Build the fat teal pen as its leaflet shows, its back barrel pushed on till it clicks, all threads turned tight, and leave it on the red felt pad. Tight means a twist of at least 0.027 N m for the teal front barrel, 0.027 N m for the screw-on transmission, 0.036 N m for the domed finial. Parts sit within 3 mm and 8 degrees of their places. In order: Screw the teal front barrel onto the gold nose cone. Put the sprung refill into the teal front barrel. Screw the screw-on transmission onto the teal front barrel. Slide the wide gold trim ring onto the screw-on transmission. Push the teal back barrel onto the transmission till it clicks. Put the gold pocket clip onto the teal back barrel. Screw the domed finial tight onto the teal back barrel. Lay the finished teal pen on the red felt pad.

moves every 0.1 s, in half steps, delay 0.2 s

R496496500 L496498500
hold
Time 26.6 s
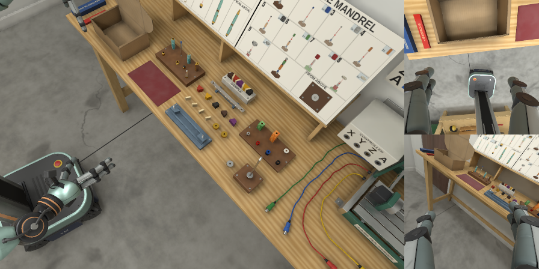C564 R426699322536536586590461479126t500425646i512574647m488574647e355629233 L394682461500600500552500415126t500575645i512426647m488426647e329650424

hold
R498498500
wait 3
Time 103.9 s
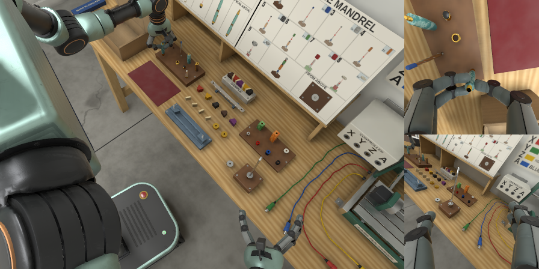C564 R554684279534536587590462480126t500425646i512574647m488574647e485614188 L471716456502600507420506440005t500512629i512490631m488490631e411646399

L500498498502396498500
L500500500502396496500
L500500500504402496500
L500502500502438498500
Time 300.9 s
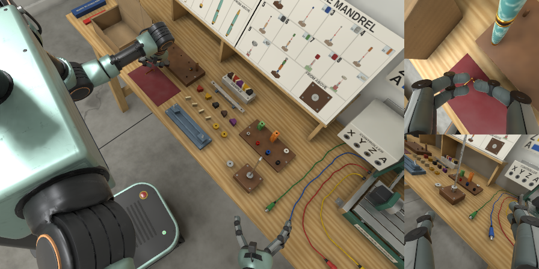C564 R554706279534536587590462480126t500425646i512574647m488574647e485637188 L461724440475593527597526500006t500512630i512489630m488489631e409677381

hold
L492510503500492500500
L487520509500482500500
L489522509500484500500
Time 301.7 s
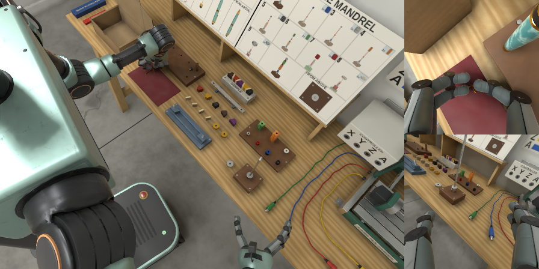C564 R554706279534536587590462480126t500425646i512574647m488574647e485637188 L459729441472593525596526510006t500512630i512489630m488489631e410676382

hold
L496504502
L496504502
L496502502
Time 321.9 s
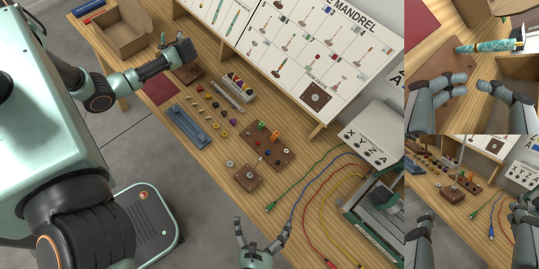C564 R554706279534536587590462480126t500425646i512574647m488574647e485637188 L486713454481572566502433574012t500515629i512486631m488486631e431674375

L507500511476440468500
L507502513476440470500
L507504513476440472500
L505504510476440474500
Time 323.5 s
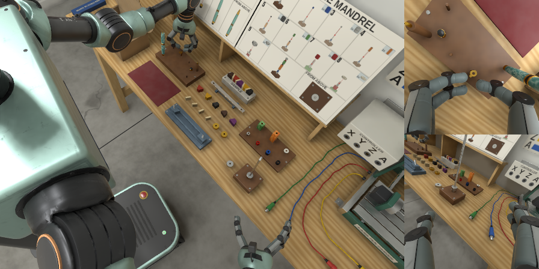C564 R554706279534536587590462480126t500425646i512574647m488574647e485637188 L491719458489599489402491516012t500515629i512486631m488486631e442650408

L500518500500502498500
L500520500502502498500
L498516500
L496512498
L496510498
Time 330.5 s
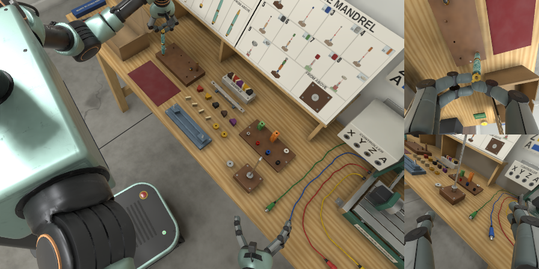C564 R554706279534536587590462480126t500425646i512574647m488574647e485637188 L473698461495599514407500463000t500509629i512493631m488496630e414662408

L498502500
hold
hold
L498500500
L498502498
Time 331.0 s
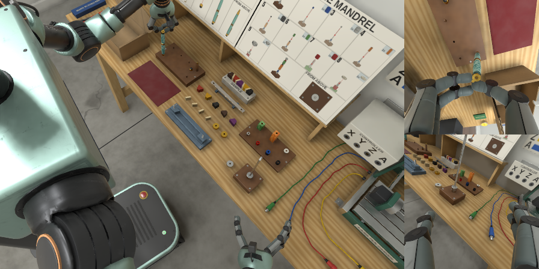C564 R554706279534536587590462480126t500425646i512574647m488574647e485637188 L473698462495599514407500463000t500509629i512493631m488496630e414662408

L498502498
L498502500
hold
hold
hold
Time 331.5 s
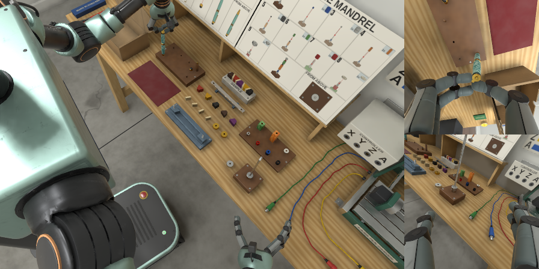C564 R554706279534536587590462480126t500425646i512574647m488574647e485637188 L473699462495599514407500463000t500509629i512493631m488496630e414662408

L498500498
hold
L498500500
hold
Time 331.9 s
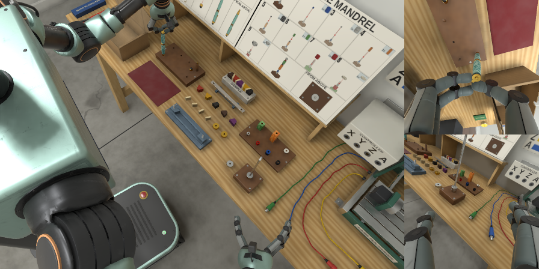C564 R554706279534536587590462480126t500425646i512574647m488574647e485637188 L473699461495599514407500463000t500509629i512493631m488496630e414662408

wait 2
L496500500
Lt500499500i500501500
L498500498
Lt500501500i500499500m500499500
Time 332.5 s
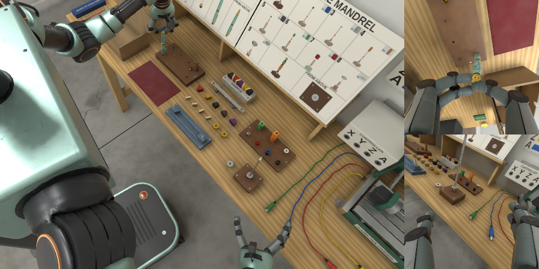C564 R554706279534536587590462480126t500425646i512574647m488574647e485637188 L473700462495599514407500463000t500509629i512493631m488496630e414662408

Lt500503500i500498500m500497500
hold
hold
Lt500503500i500496499m500494500
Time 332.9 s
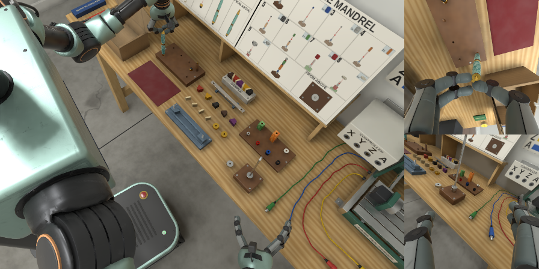C564 R554706279534536587590462480126t500425646i512574647m488574647e485637188 L473700461495599514407500463001t500511629i512492631m488494630e414662407

Lt500504500i500495499m500493500
Li500495500
hold
hold
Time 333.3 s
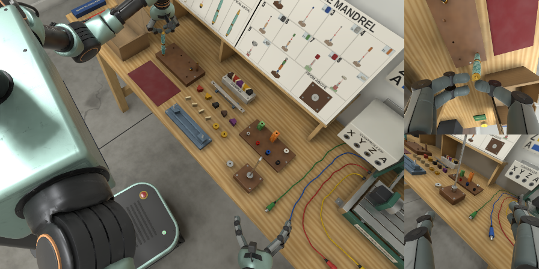C564 R554706279534536587590462480126t500425646i512574647m488574647e485637188 L473700461495599514407500463011t500515629i512487630m488487630e414662407

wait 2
L498480500502500494500t500505500i500495500m500494500
L502462496505496490500
L509466489503480490500
L519482479500462494500
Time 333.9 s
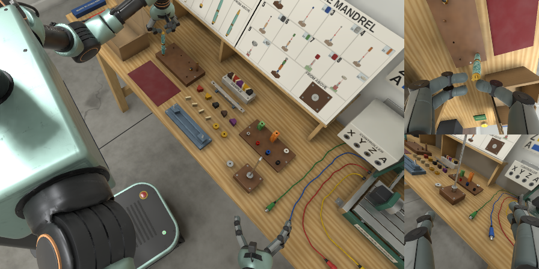C564 R554706279534536587590462480126t500425646i512574647m488574647e485637188 L473696461498599516408504462018t500518629i512483631m488483630e412662408

L530496470498452496500
L534504466496448496500
L526510472496446496500
L519514479498446496500
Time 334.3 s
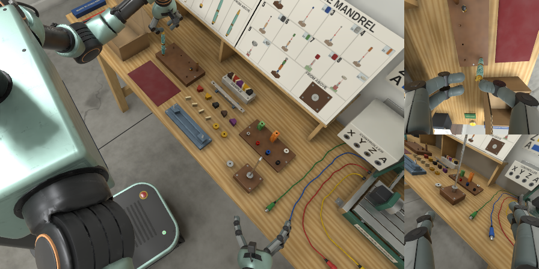C564 R554706279534536587590462480126t500425646i512574647m488574647e485637188 L478694457498599515421507439022t500520629i512481631m488481630e419663405

L515520481498446496500
L517526479498446494500
L519528479498446494500
L522530477496444496500
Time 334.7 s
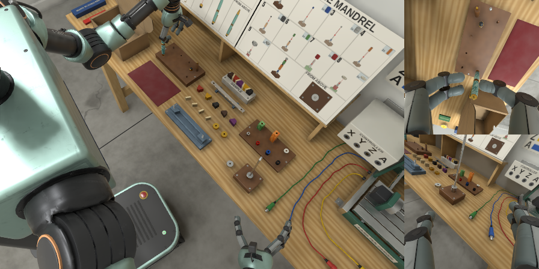C564 R554706279534536587590462480126t500425646i512574647m488574647e485637188 L484699451496599511456508410022t500520629i512481631m488481630e424665401

L522528477496444496500
L522528477498446494500
L522528477498446494500
L520530477496444496500
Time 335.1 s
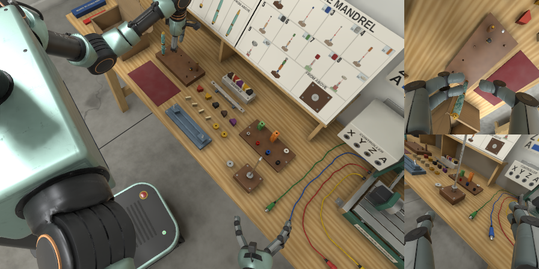C564 R554706279534536587590462480126t500425646i512574647m488574647e485637188 L489705446495600507495507400022t500520629i512481631m488481630e428666397

L519528479498444496500
L520528477498444494500
L522528477498446494500
L520528477496446494500
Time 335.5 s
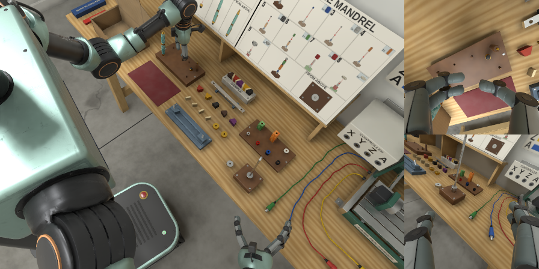C564 R554706279534536587590462480126t500425646i512574647m488574647e485637188 L493711442496600504531505405022t500520629i512481631m488481630e432666394

L520528477496446496500
L517526479498450496500
L515520483498460496500
L509514489498472498500
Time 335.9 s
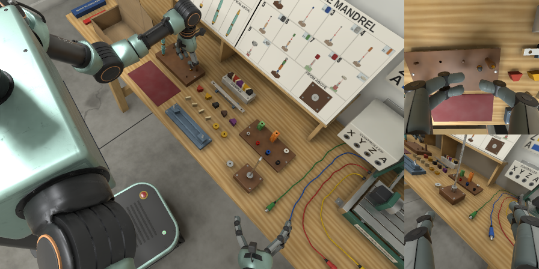C564 R554706279534536587590462480126t500425646i512574647m488574647e485637188 L498718437499600501569501427022t500520629i512481631m488481630e434667391

L504508494500484498500
hold
L496498500
hold
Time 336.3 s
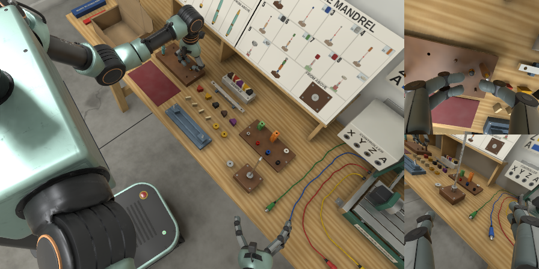C564 R554706279534536587590462480126t500425646i512574647m488574647e485637188 L500720435500600500578500437022t500520629i512481631m488481630e435667389

L498500500t500497500i500503500m500503500
L498510500t500497499i500502499m500501500
L498520500t500498500i500502500m500503500
L496524500t500499500i500501500m500501500
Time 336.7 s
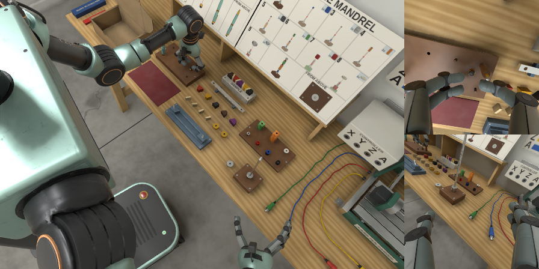C564 R554706279534536587590462480126t500425646i512574647m488574647e485637188 L500721435500600500578500437020t500519629i512482631m488482630e435667389

L496524500t500498499i500502499m500502499
L498518502t500501500i500501500m500501500
L498514500t500499499i500502499m500502499
Lt500500501i500500501m500500501
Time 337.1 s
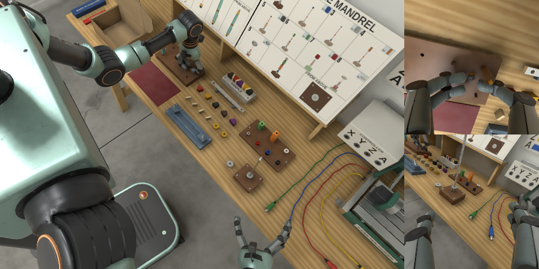C564 R554706279534536587590462480126t500425646i512574647m488574647e485637188 L500726435500600500578500437016t500517629i512484630m488483630e435667389

L498502500t500500501m500500501
hold
Lt500495500i500505500m500504500
Lm500505500
Li500505500
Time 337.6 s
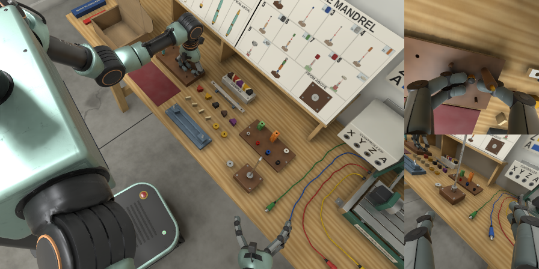C564 R554706279534536587590462480126t500425646i512574647m488574647e485637188 L500727435500600500578500437015t500517629i512485630m488484630e435667389

Lt500497500i500505500m500505500
Lt500502500i500499500m500505500
Li500499500m500505500
Lm500505500
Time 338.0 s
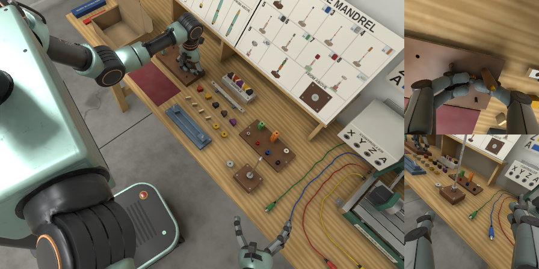C564 R554706279534536587590462480126t500425646i512574647m488574647e485637188 L500727435500600500578500437006t500513630i512489631m488491630e435667389

Lt500499500i500501500m500499500
L496500500t500496499i500503499m500500499
Lt500494497i500505498m500501498
hold
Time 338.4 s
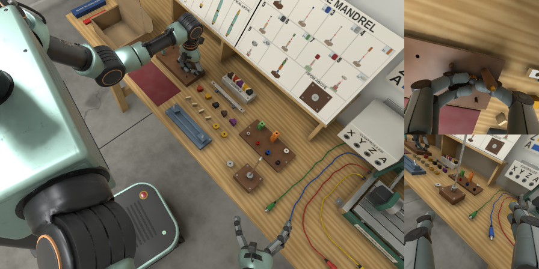C564 R554706279534536587590462480126t500425646i512574647m488574647e485637188 L500727435500600500578500437006t500514629i512489630m488494630e435667389

Lt500495498i500505498m500502499
hold
hold
R496494500 L498496500
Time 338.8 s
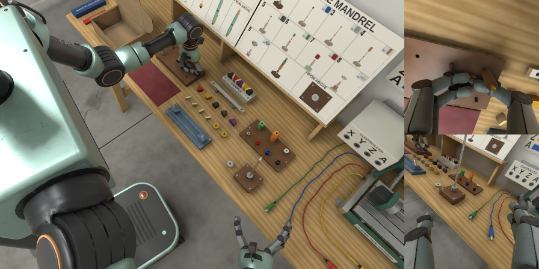C564 R554706279534536587590462480126t500425646i512574647m488574647e485637188 L500727435500600500578500437003t500512629i512489630m488495628e435668389

R496482500e500486502 L498484500e502482502
R498464500e498470502 L498466502t500497498e502464502
R498448500e502452500 L498450502t500498499i500504498m500499501e502452502
R496442500e510438495 L496444500t500499499m500498501e502454502
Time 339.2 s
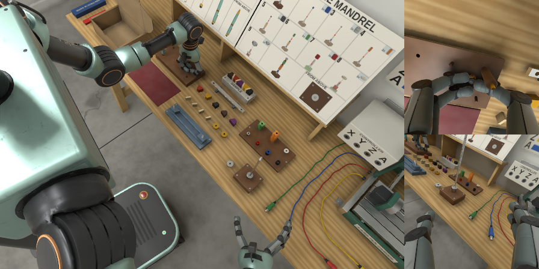C564 R554704279534536587590462480126t500425646i512574647m488574647e485633188 L500725435500600500578500437003t500512629i512489631m488495628e435664389

R496446500e510442495 L498446500e502456502
R496454500e502456498 L498454500i500503499e502458502
R498456500e500460500 L498458500e502458502
R498456500e498462502 L498458500e502456500
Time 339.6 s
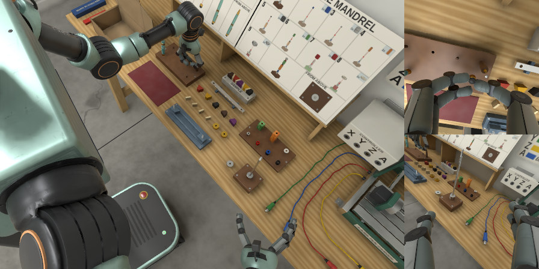C564 R554693279534536587590462480126t500425646i512574647m488574647e487622187 L500714435500600500578500437004t500513629i512489631m488494629e435655389

R496460500e494466504 L498462500e502456500
R496470500e485482507 L498472500e502458500
hold
hold
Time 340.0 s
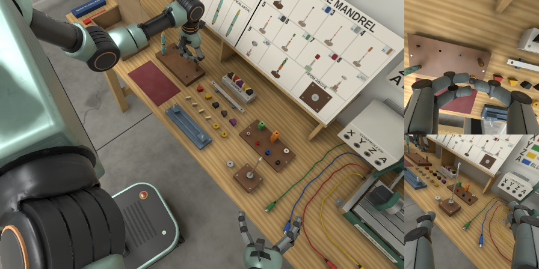C564 R554685279534536587590462481126t500425646i512574647m488574647e486615188 L500706435500600500578500437004t500513629i512489631m488494629e435646389

Lt500498499i500504498m500501500
hold
Lt500497499
L496496502500504500500
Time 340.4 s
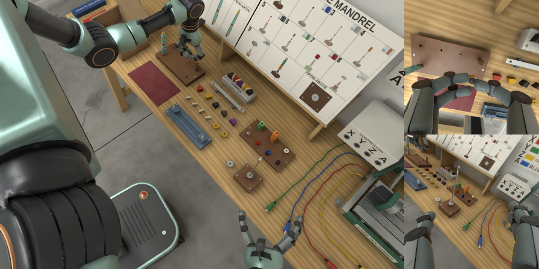C564 R555684279534536587590462480126t500425646i512574647m488574647e485615188 L500706435500600500578500437004t500513629i512489631m488494629e435645389

L490490505500514500500
L483482511500528500500
L477476516500544500500
L474470522500554500500
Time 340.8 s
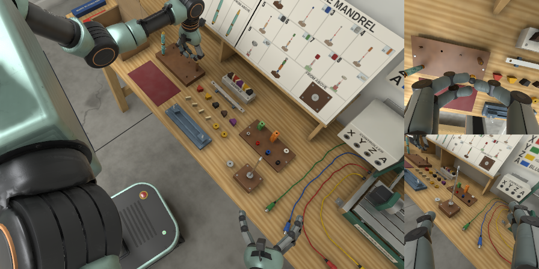C564 R554684279534536587590462480126t500425646i512574647m488574647e485615188 L499704436500600500573500432003t500512630i512489631m488495629e434646390

L470468524500558500500
L470468522498558500500
L470468522498560500500
L470470524500560500500
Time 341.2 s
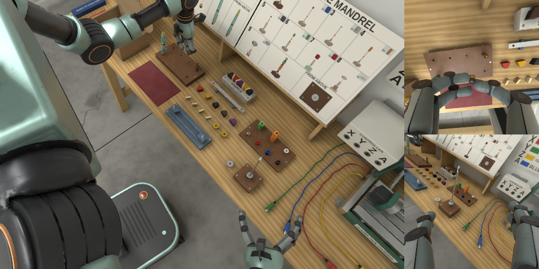C564 R554684279534536587590462480126t500425646i512574647m488574647e485615188 L494698440500600500542500409003t500512630i512489631m488495629e429645393

L468476524500560500500t500497498i500505498m500501500
L466478526500560500500i500504498
L464484530500560500500i500505498
L462490531500558500500t500496498
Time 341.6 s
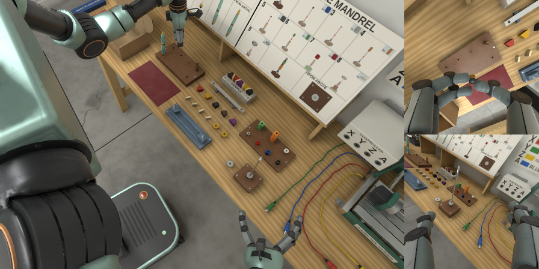C564 R554684279534536587590462480126t500425646i512574647m488574647e485615188 L487692446500600500493500400003t500512629i512489631m488495629e424644398

L460496533500558500500i500506497
L460500533500560500500t500495497m500501499
L460500531500558500500
L460500531500554500500m500502499
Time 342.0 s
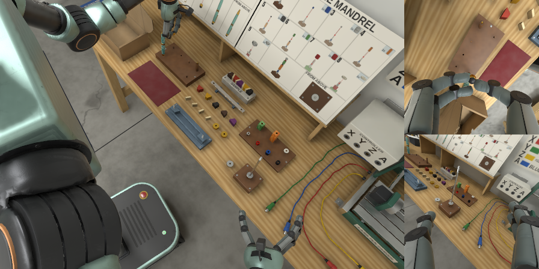C564 R554684279534536587590462480126t500425646i512574647m488574647e485615188 L480691452500600500457500410003t500512630i512489631m488495629e418643403

L466500526500546500500t500496498m500501500
L477500518500534500500t500497499i500505498m500499501
L487500509500518500500t500498499
hold
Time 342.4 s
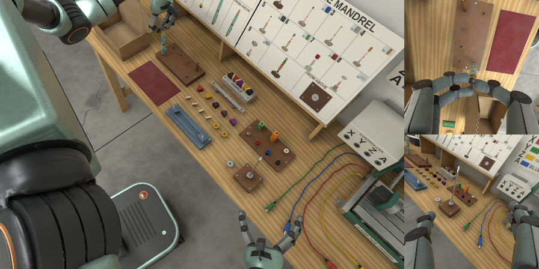C564 R554684279534536587590462480126t500425646i512574647m488574647e485615188 L473692458500600500427500431002t500512630i512489631m488497628e412641407

hold
L498498498500496500500
L496500498500478502500t500495498i500506497m500501500
L496504496502458506500t500493496i500507496m500502499
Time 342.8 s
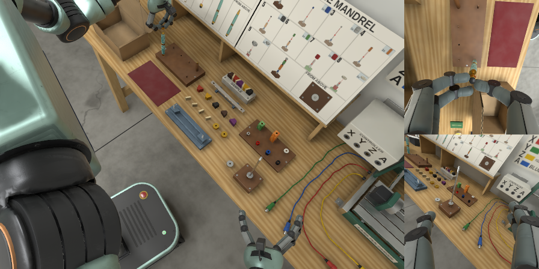C564 R554684279534536587590462480126t500425646i512574647m488574647e485615188 L472692459500600500424500435003t500512630i512489631m488496629e412641407

L496508496502444506500i500508496m500503499
L498508494502440506500t500493496
L496508496500446506500i500509495
L496506496500454506500t500492495i500510495m500502499
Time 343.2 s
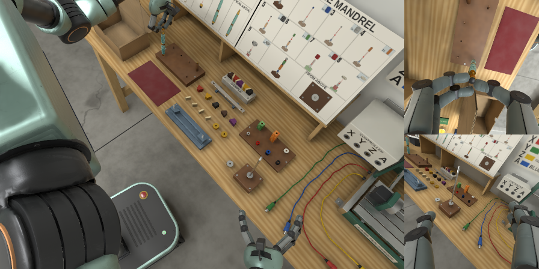C564 R554684279534536587590462480126t500425646i512574647m488574647e485615188 L472694458496600500449498414001t500512630i512489631m488498628e414641406

L496508498502462504500m500501499
L496510498502468500500t500493496i500509495
L496510498502480500500
L496504498500500500500m500499500
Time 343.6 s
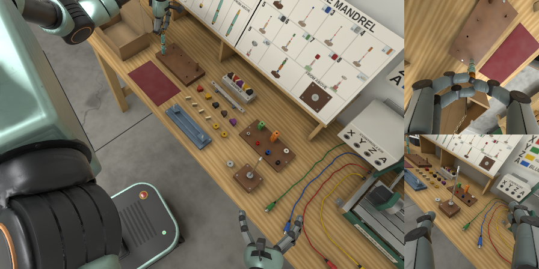C564 R554684279534536587590462480126t500425646i512574647m488574647e485615188 L472695458493600499479497402000t500511630i512489632m488499628e416641406

L500500500498544498500
L500502504494588498500
L502502506492608499500i500510494m500501500
L504502506492614499500t500491494i500512493m500502499
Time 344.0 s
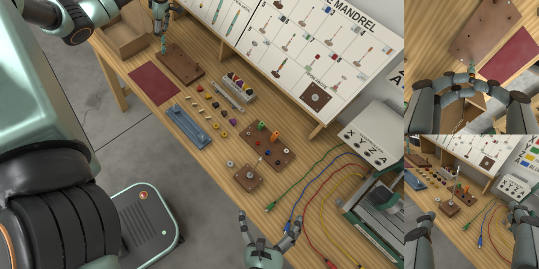C564 R554684279534536587590462480126t500425646i512574647m488574647e485615188 L471696457494600499464497407001t500511630i512488632m488499627e416641406

R498498500 L504502504492616497500t500489493i500513492m500503498
L502500502492616497500t500488492i500514492m500504498
L500500500494580500500t500487491i500515491m500504498
L500500500498532500500t500486491i500516491m500504498
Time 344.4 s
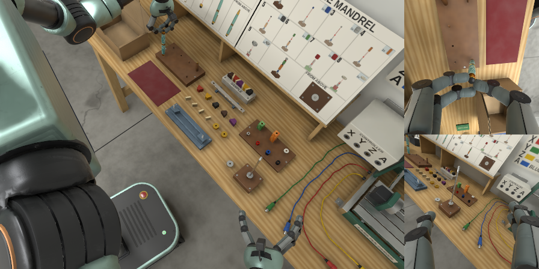C564 R554684279534536587590462480126t500425646i512574647m488574647e485615188 L473697459493600498407493464000t500511630i512488631m488500627e418641406

Li500517491m500504498
Lt500487492i500516491m500503498
L496500500t500486491i500517490m500504498
L492496495504500496500m500504497
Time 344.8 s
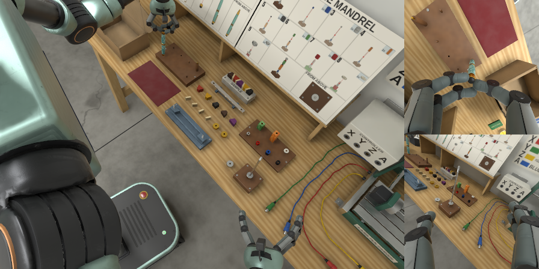C564 R554684279534536587590462480126t500425646i512574647m488574647e485615188 L473697459493600499401493488000t500511630i512488632m488501627e418641406

L489490491509500493500i500518489
L489488491509500493500t500488492i500516491m500502498
Lt500492495i500513493m500499500
Lt500493496i500512494m500499501
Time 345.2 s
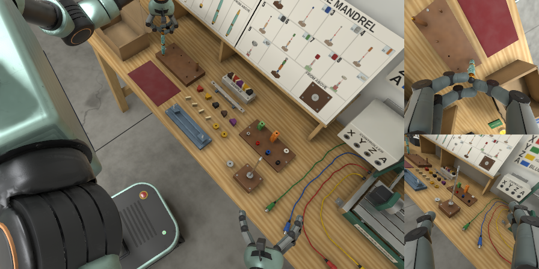C564 R555684279534536587590462480126t500425646i512574647m488574647e485615188 L472696458496600502401497488000t500510630i512488632m488501627e413643405

hold
hold
L498498498
hold
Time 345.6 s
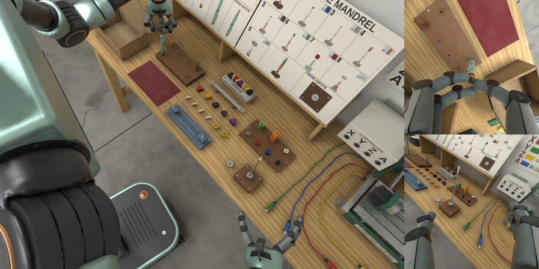C564 R554684279534536587590462480126t500425646i512574647m488574647e485615188 L472695457497600503401498488000t500511631i512488632m488500628e412643405

L496498498500486498500
L494498500500448498500
L492498497502414498500
L494498498502402496500t500492495i500512493
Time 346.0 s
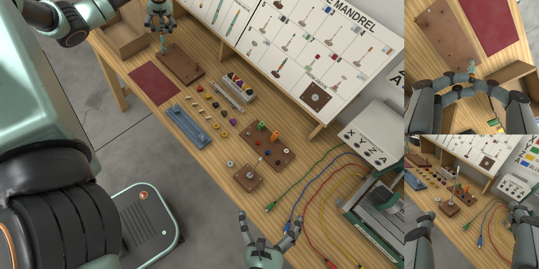C564 R554684279534536587590462480126t500425646i512574647m488574647e485615188 L472695457498600503402498480000t500511631i512488632m488500628e412643405

L494498498502402496500t500491494i500514492m500502499
L494498496502402496500t500489493i500515491m500503498
L494498494502400496500t500488492i500516491m500504498
L496498494504400496500t500487491i500517490m500504497
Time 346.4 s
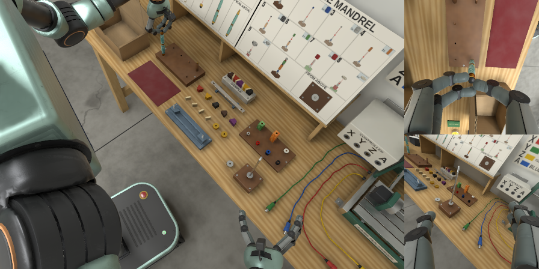C564 R554684279534536587590462480126t500425646i512574647m488574647e485615188 L470695457498600503446501416000t500511631i512488632m488501628e410643405

L496500494502414498500t500485490i500518489m500505497
L496506496500454498500
L498508500500502500500i500519488m500505496
L498504504500558502500
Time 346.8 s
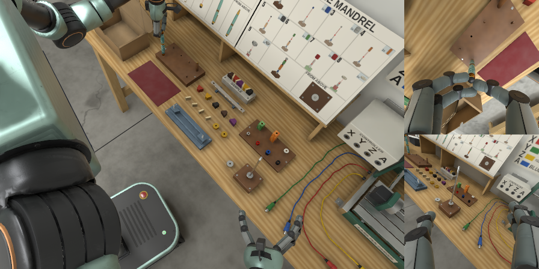C564 R554684279534536587590462480126t500425646i512574647m488574647e485615188 L470696456497600503498503400000t500510631i512488632m488502627e410643404

L500502506498596504500
L500502506498614504500
L502502504496616504500
L502502504496618504500
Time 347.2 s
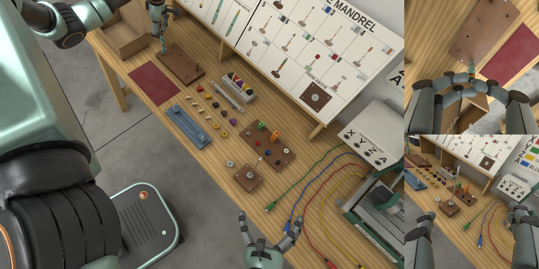C564 R554684279534536587590462480126t500425646i512574647m488574647e485615188 L470696456497600503455502411000t500510631i512488632m488502627e411643404

L504502504498616504500
L504502502498614504500
L504500500498598502500
L500494498498558502500
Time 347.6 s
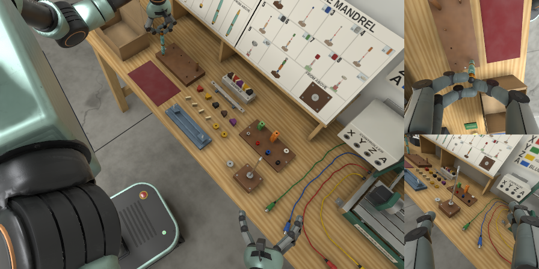C564 R554684279534536587590462480126t500425646i512574647m488574647e485615188 L471696457497600503404498473000t500510631i512488632m488502627e412643404

L498490500500502500500
L496490500502442498500
L492492497502404496500
L490496495502390496500
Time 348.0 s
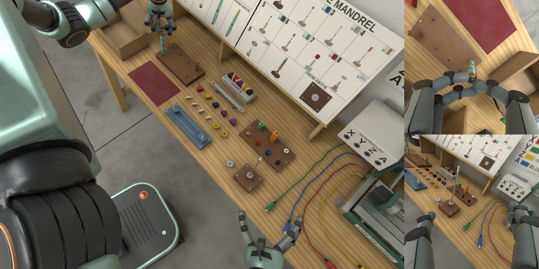C564 R554684279534536587590462480126t500425646i512574647m488574647e485615188 L472696457497600503400497498000t500510631i512488632m488502627e412643404

L492498497502388496500
L494498496502386496500
L494498496504386496500
L494498494504388496500
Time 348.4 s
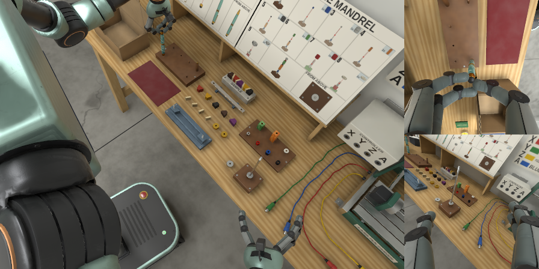C564 R554684279534536587590462480126t500425646i512574647m488574647e485615188 L470695457498600503440501420000t500510631i512488632m488502627e411643404

L496500494502402496500
L496506496500446498500
L498508500500500500500
L500506504498558502500
